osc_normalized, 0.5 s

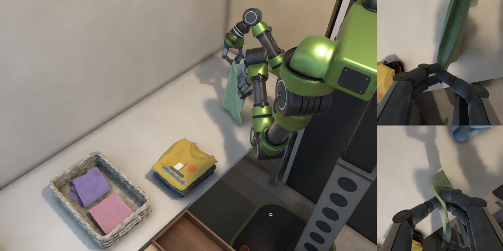R 568 -218 1068, -2 -1 -100, -67 -74 2, 0, tips 0 -4 141, 12 7 144, -12 7 144. L 417 -96 1027, 32 16 -93, -45 -84 -29, 0, tips 0 6 141, 12 -7 144, -12 -8 144. Base. Camera -140 978 2050, 44 -54 -72, -77 -64 1

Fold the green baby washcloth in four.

[0.152, 0.193, -0.313, -0.044, 0.042, 0.003, 1.00, 0.000, 0.000, 0.000, 0.000, 0.000, 0.000, 0.000, 0.000, 0.000, 0.107, 0.148, -0.269, 0.040, 0.141, -0.084, 1.00, 0.000, 0.000, 0.000, 0.000, 0.000, 0.000, 0.000, 0.000, 0.000, 0.000, 0.000, 0.000]
